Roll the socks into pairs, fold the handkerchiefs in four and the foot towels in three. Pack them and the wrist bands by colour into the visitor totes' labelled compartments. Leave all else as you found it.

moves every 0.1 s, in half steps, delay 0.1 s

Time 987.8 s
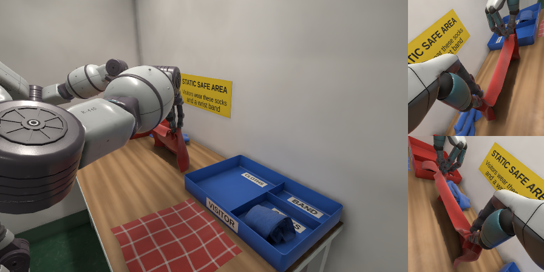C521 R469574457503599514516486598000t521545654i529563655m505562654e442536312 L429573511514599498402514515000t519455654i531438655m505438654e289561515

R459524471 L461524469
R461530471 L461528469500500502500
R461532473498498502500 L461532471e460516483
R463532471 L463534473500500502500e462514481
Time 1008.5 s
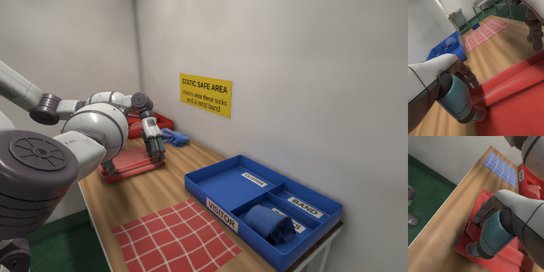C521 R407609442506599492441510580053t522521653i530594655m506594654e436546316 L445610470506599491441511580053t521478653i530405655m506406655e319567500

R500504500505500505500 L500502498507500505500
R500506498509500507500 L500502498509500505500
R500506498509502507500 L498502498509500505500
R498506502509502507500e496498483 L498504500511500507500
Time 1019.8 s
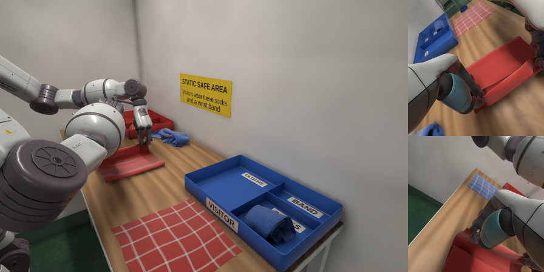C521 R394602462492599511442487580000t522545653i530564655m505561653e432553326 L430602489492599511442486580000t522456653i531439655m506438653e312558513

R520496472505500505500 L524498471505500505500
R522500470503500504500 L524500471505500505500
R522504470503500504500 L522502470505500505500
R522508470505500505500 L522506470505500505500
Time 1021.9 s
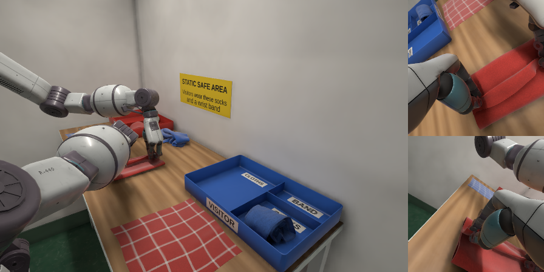C521 R404610447483596523444472578002t521545653i530567655m506567653e428551305 L441610474483596523443472577002t521455652i527433656m506432653e329559503

R496498503493500495500t500474500i500527499m500522500 L496500503495500495500t500525501i502476499m500478500
R498500504495498495500t500487500i500514499 L496502503495500495500t500512500i501486499m500490500
R498500504495498495500t500497500i500504499 L496502503493500495500i501495499m500498500
R497498506495500495500m500501500 L498498504493500495500
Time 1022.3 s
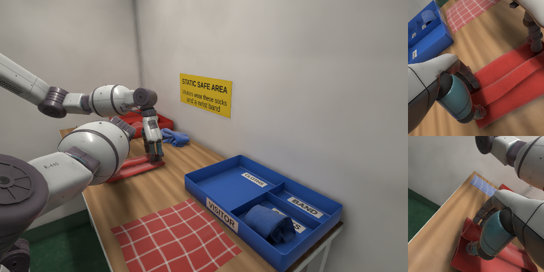C521 R404610447487597518442477578053t521520653i530595655m506594654e429550308 L441610475487597519443477579052t521479653i530406655m506405654e326560504

R497498506493500495500 L498498504495500495500
R498498504492500497500 L498500504494500497500
R496498503494500497500 L498502504494500497500
R496498503495500495500 L498500504495500495500
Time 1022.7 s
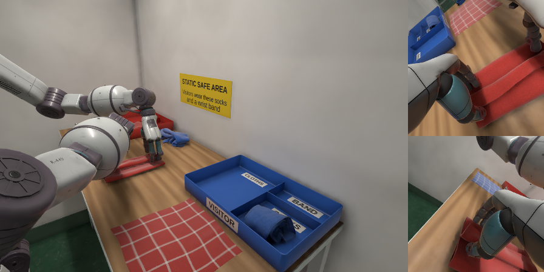C521 R403610448489599513442483580053t521521653i530594654m506595654e430550311 L440610476489598514442482580053t521479653i530406655m506406654e324561504

R498498504495500495500 L496500503493500495500
R500498504495500495500 L496500503493500495500
R498500504495500495500 L497500506495500495500
R498500504495500495500 L498500504495500495500
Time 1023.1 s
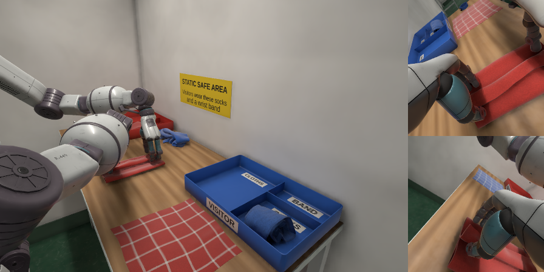C521 R403610449493599509441488580052t521521653i530594654m506595654e431550313 L440610476493599510442488580053t521479653i530406655m506406654e321562505

R498498504493500495500 L498498504495500495500
R498498504495500495500 L498500502494500497500
R498500504496500498500 L500500502496500498500
hold
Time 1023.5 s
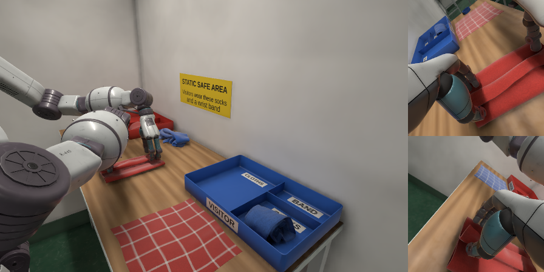C521 R403609449496600505441493581052t521521653i530594654m506595654e432550316 L440610477496600506441492581053t521479653i530406655m506406654e319563505

R500500500 L500500500
hold
hold
R498500500498500498500 L500500500498500500500
R498502500496500498500 L500502500494500497500
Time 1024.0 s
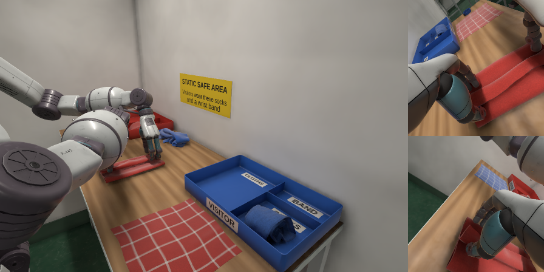C521 R403609449496600505441494581052t521521653i530594654m506595654e432550316 L440610477496600506441493581053t521479653i530406655m506406654e319563505

R498502500495500495500 L500502500493500495500
R500502498493500493500 L500502500493498495500
R500500496493500493500 L500502498493498495500
R503502494493500495500 L503504494493500495500
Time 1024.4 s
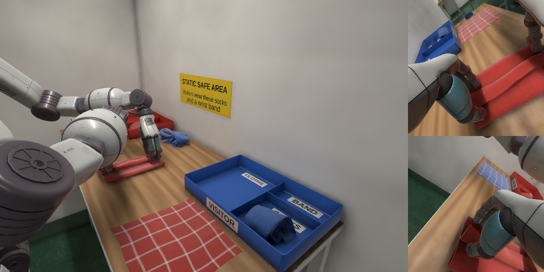C521 R403610449500600500441500581052t521521653i530594654m506595654e433550318 L440610476499600501441499580053t521479653i530406655m506406654e317564504

R505502493492500497500e511490507 L505504493495500495500
R507502491495500495500 L507502489495500495500
R510502487497500496500 L510502487495500495500
R510502483496500498500 L510502485
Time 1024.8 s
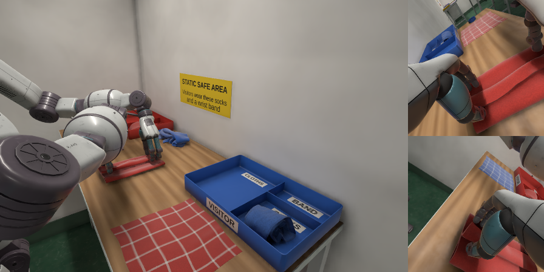C521 R404610447503600496441505581052t521521653i530594654m506595654e434548318 L441611474502600496441505580053t521479653i530406655m506406654e317566502

R514500482 L512500481498500498500
R517500480498500500500 L515500480
R517500478 L517500478
R517500476 L519500476
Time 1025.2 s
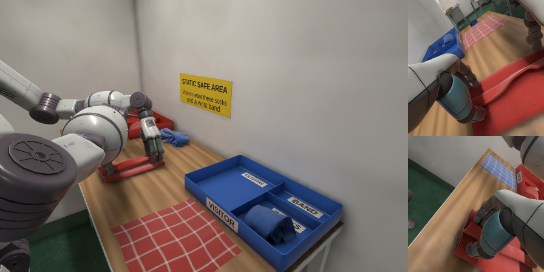C521 R407610443504600494441507581052t521521653i530594654m506595654e435546315 L444611471503600495441506580053t521479653i530406655m506406654e319567500

R519500476 L519498474
R519500476 L519498474
R519498474502500500500 L519498476
R517498474 L519498474
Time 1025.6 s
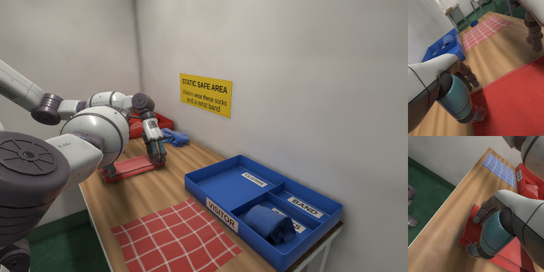C521 R411610438504600495441507581052t521521653i530594654m506595654e435543309 L448610465503600495441506580053t521479653i530406655m506406654e323567498

R517498474502500502500 L517498474502500500500
R519498476 L517498474
R517498478502500502500 L517498478502500502500
R514498482 L517498480502500502500
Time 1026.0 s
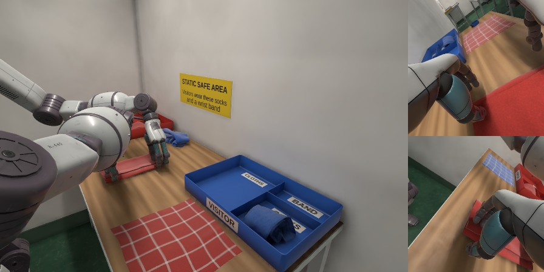C521 R414610433503600496441505581052t521521653i530594654m506595654e435541304 L451610460503600496441505580053t521479653i530406655m506406654e327567495

R512498485 L512496485
R507498489502500502500 L507498489502500500500
hold
R502500498500500500500
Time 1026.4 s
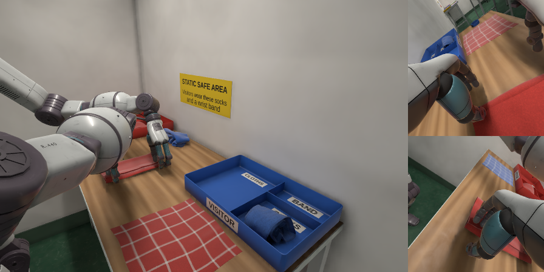C521 R416609430502600497441503581052t521521653i530594654m506595654e435539301 L454610457502600497441504580053t521479653i530406655m506406654e330566494

L500500500
hold
Rt500501500i500499500m500499500 Lt500499500
R500498504502500502500 L496498502502500502500
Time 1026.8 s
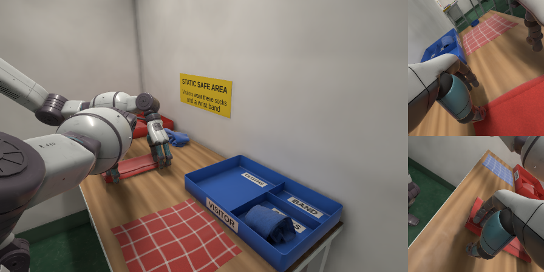C521 R416609430502600497441504581052t521522653i530594654m506594654e435539301 L454610457502600497441504580052t521479653i530406655m506406654e330566494

R497496510505500505500 L491496505505500505500
R496494516507500505500 L489496509509500505500
R498496520509500505500 L487496510509502507500
R498498520511500507500 L484496512509502507500
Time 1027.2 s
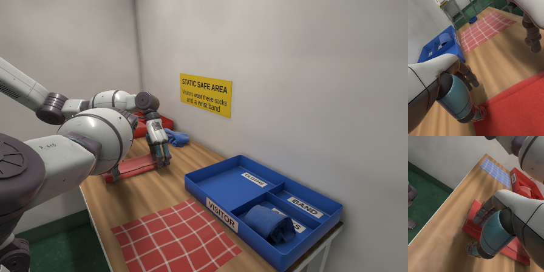C521 R415608433499600502441498581051t521522653i530593654m506594654e434540301 L451609459498600502441497581052t521478653i530406655m506406654e330565496

R498500520511500507500 L484498514511500507500
R498500520511500507500 L484500512511500509500
R498502520509500507500 L487502510509500509500
R498508516507500507500 L489506509507500507500
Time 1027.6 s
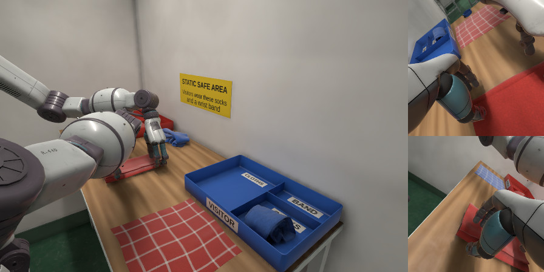C521 R415608437493599510441488580051t521522653i530593654m506594654e433542302 L448609462493599510442488580052t521478653i530406655m506406654e331563498

R497512510505500505500 L491512505505500505500
R499514506504502502500 L496514502504500502500
R500514502 L498512500
L500510500
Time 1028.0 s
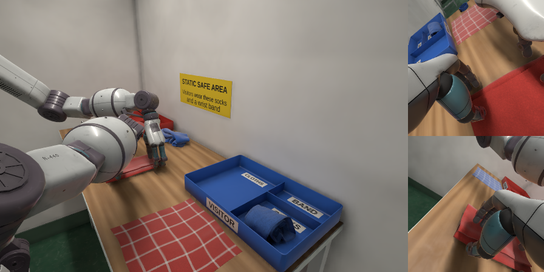C521 R414611439491599512442485580051t521522653i530593654m506594654e432544303 L447611462491599512442484580052t521478653i530406655m506406654e330563498

hold
L500500500
hold
hold
R500502500 L500502500
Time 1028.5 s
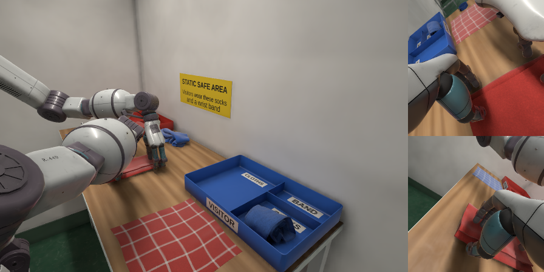C521 R414611439491599512442485580051t521522653i530593654m506594654e432544303 L447612463491599513442484580052t521478653i530406655m506406654e330563498

R500506500 L500506502
R500506500 L500508502
R500506500 L500508502
R500504502 L500506500
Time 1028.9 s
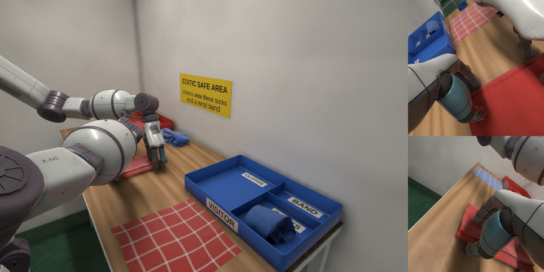C521 R414612439491599512442485580051t521522653i530593654m506594654e431545303 L447613463491599513442484580052t521478653i530406655m506406654e330563498

R500506502 L498506500
R500506500 L500506500
R498506500 L500506502
Li499500500
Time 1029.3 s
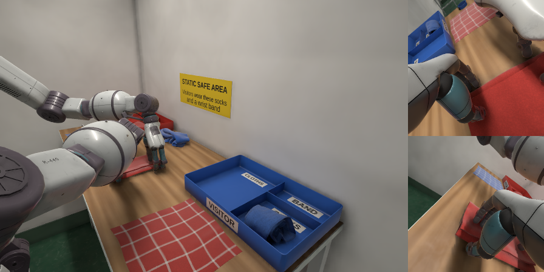C521 R414613439491599512442485580051t521522653i530593654m506594654e431545303 L447614463491599512442485580052t521478653i530407655m506406654e330564497

hold
L500506502
hold
Rt500502500i500499500m500499500 Lt500498500i500501500m500502500
R500502504t500505500i500496500m500495500 L500504504t500495500i500505500m500505500
R497502506 L497504506m500505500
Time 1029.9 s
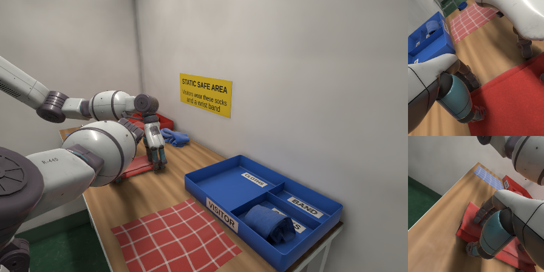C521 R414613439491599512442485580048t521523653i530592654m506592654e431545303 L446614463491599512442485580048t521476653i530408654m506408654e330564497

R497502506t500505500i500496500m500495500 L495504507t500495500m500505500
R495500505t500504500i500496500m500495500 L495502509t500496500i500504500m500505500
R495502507t500504500i500496500 L495502507t500496500i500504500m500505500
R495502507t500504500i500496500m500495500 L497502508t500496500i500504500m500505500
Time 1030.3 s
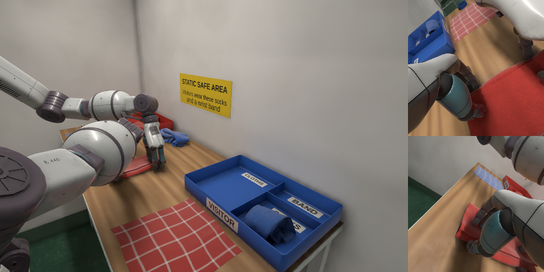C521 R413614440491599512442485580037t521529653i530586654m506586654e431546304 L445614464491599512442485580037t521471653i530413654m506415654e329564498

R497502506t500505500i500497500m500496500 L497504508t500496500i500504500m500505500
R497502506t500505500i500497501m500496501 L495504507t500496500i500504500m500505500
R495502505t500505500i500497501m500496501 L495504507t500496500i500504500m500505500
R495502505t500505500i500496500m500495500 L495504507t500496500i500504500m500505500
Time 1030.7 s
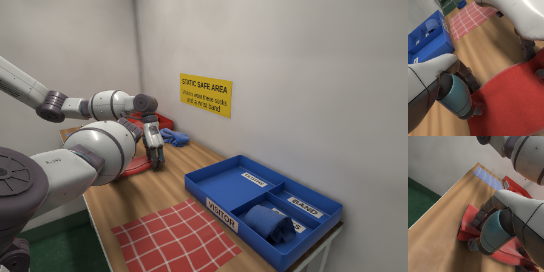C521 R412614442491599512442485580027t521534653i530582655m506580655e431547305 L445614465491599512442485580026t521466653i530418654m506421655e328564499

R495504505t500505500i500494500m500494500 L495504507t500496500i500504500m500505500
R497504506t500505500i500494500m500494500 L495504507t500496500i500504500m500505500
R497504506t500505500i500495500m500495500 L495504507t500496500i500504500m500505500
R497504506t500506500i500494500m500494500 L495504507t500496500i500505500m500505500
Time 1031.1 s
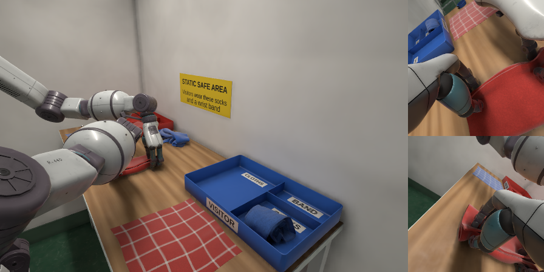C521 R412614443491599513442484580016t521539654i530576655m506574655e431547306 L444614466491599513442484580015t521460653i530423655m506427655e327564499

R495504505t500506500i500494500m500494500 L497504508t500496500i500505500m500505500
R495504505t500508499i500494499m500494499 L497504508t500496500i500505500m500506500
R495504505t501503499i500493499m500494499 L495504507t500495500i500506500m500506499
R497504506i500493499m500499499 Lt500499500i500506500m500507499
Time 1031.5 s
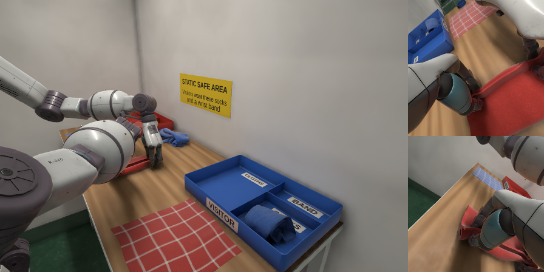C521 R411613444491599513442485580010t521540655i530571655m505569655e431548307 L443614468491599513442484580010t521459654i530427655m506431656e326563500

R498506504 L497506506i500507500m500502499
Rt501507499i500497500m500499500 Lt500496499i500505499m500503499
R500504500t502518495i500492496m501495498 Lt501483496i500510496m500506497
Rt503530490i500484493m501491497 Lt503472491i499516493m501510495
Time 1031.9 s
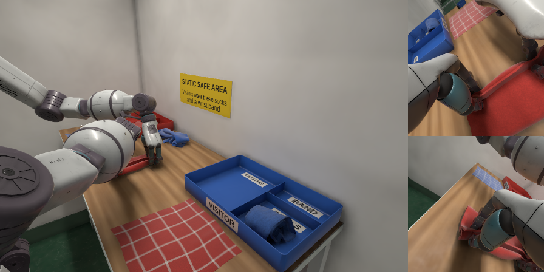C521 R410613444491599513442485580009t521539654i530568655m506568654e431548308 L443614468491599513442484580008t521460654i530431655m506433655e326563500

Rt504538485i499478490m501488495 L500504500t504463486i499522490m501513494
L500504500
Ri499479491
R500506500
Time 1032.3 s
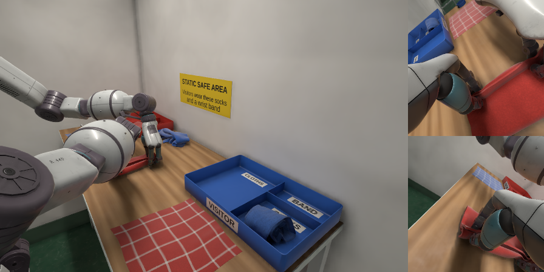C521 R410613444491599513442485580005t520542654i529567655m506567654e431548308 L443614468491599513442484580004t522457654i532432655m506433655e326563500

Lm501513494
Rt505535486
hold
R498502500 L500502500i497522490
R498492502500498500500 L498492504m500513493
R495480505502498502500 L495480507500502500500
R493466511 L493466511t503465486
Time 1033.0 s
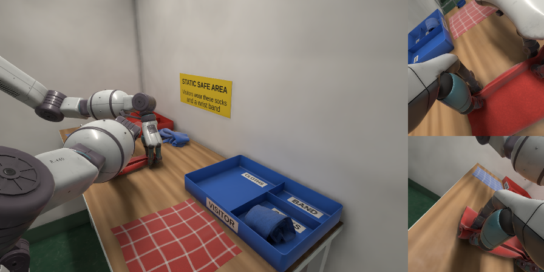C521 R410612445491599513442484580005t521542654i529567655m506567654e431548308 L442613469490599513442484580004t522457654i533433655m505434655e325563501

R488458515502500502500i499478491 L490456515502500500500i496521491
R488454519502500502500 L490454519502500502500
R487456523504500502500m501488495 L487458523502500504500
R487460527504500502500t504536486 L486460529503500504500t504464485i498522490
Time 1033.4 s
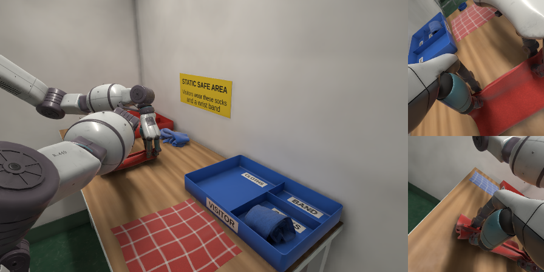C521 R408603448489598514442482579004t521542654i534565655m506567655e433547310 L440604472490598514442483580003t521457654i531432655m504435655e325560505

R486464531503500504500 L486462533505500505500
R484464534505500505500m500488494 L485464537
R482466536505498505500 L485466537503500504500
R482466536505498505500t504537485 L485466539505500505500
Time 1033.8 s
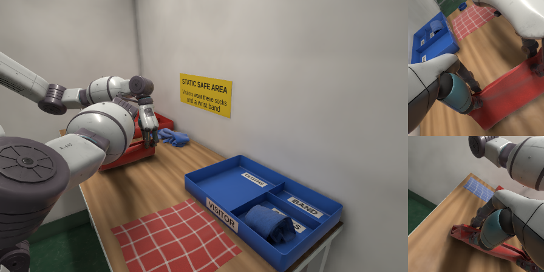C521 R405595455487598518442478579004t522542654i534565655m507567655e434548315 L437596479488598517443479579003t521457654i531433655m504435655e323556510

R483466538505500505500 L485466539505500505500
R483468538505500505500 L485468540505500505500
R483472538505500505500 L485472540505500507500
R483472540505500505500 L485472542505500505500
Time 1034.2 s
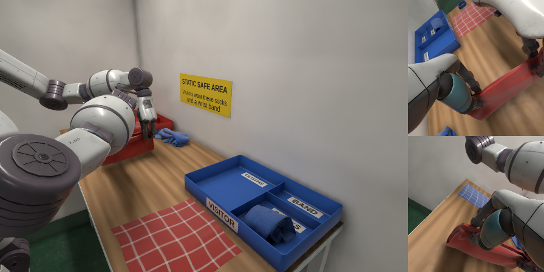C521 R401588463484596521443474578004t522542654i534565655m507567655e435549322 L434589487485597521444474578003t521457654i530433655m504435655e322552515

R485474542505500505500 L485474544505500505500
R485476544506500503500 L486476547505500505500
R485478544506500503500 L486478549505498505500
R484480546505500505500e501506540 L486478549505498505500
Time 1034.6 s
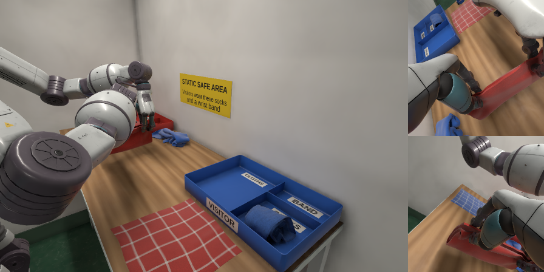C521 R398583472482595525443469576004t522542654i534565655m507567655e435551331 L430584496482595525444470577003t521458654i530433655m504435655e321547519

R484480546505500505500 L486478549505500505500
R484480546505500505500 L486480549505500505500
R484480546505502505500 L486480547505500505500
R484480546506502503500 L486480547505500505500
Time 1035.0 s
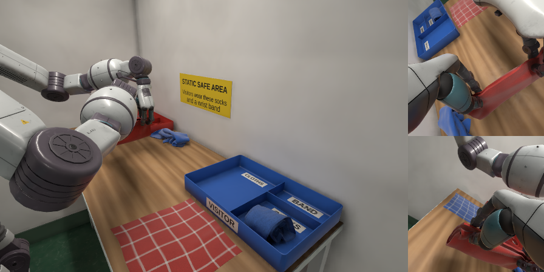C521 R395578482479594528444465575004t522542654i534565655m507567655e435553340 L427579506480594528445465576003t521458654i530433655m504435655e319543523

R485480544508500503500 L486478547505500505500
R487482541505500505500 L488482545505500505500
R488484535505500505500m500487493 L491484537
R491488527 L493488527504500502500
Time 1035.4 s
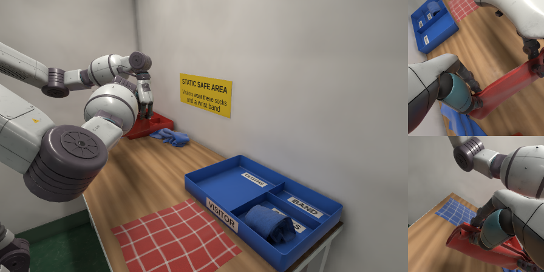C521 R392574492476592531445461574003t521543654i534566655m507567656e434554348 L424575516477592531446461575003t521458654i530433655m504436654e318539526

R494494517 L496492520
R497496508 L499496512
hold
hold
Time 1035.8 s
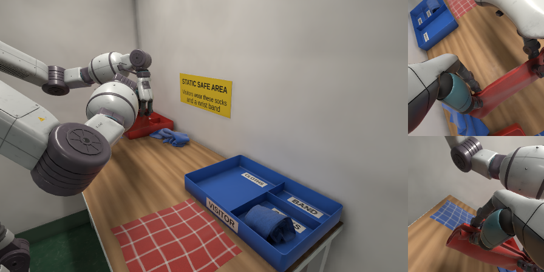C521 R391572495476592532446460574003t521543654i534565655m505567655e434554350 L423573519477592532446460574003t521458654i530433655m504436654e318538527

hold
hold
hold
hold
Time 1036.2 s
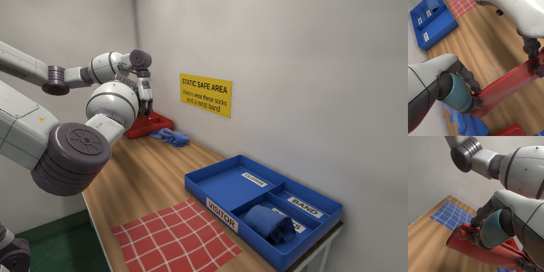C521 R391572495476592532446460574003t521543654i534565655m505567655e434554350 L423573519476592532446460574003t521458654i530433655m504436654e318538527

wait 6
Le508524481
Le515546461
Ri495479490 Le520556452
L502500498e522552450
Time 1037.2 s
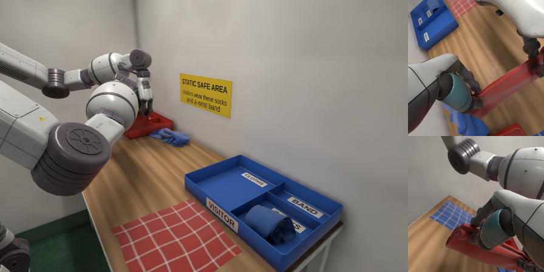C521 R391572495476592532446460574003t521543654i534566655m505567655e433554350 L423573519477592532446460574003t521458654i530433655m504436654e320546521

Ri498478490 Le524548449
Rt508536486 Le527546447
Le523534457
Ri501477490
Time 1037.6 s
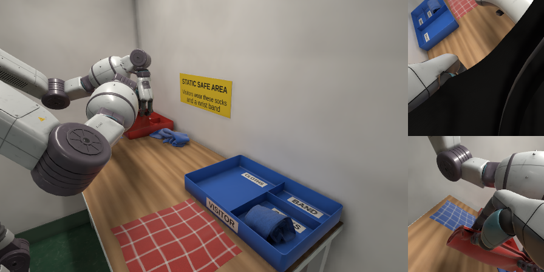C521 R391572495476591532446460574003t518543654i528566655m505567655e433554350 L423573519477592532446461574003t521458654i530433655m504436654e324555511

hold
L500500500
hold
Rm501486494
